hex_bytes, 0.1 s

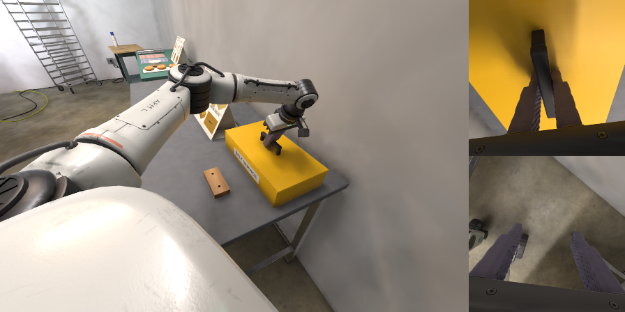R 457 341 9, 0 100 0, 80 0 -60, 70. L 139 407 568, -19 90 38, -90 0 -44, 16. Base. Head 47 40. Camera 513, 0 64 77, 100 0 0

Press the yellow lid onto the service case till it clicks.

80080080080080080073C80780080B80B7E77FBA65800800800800800
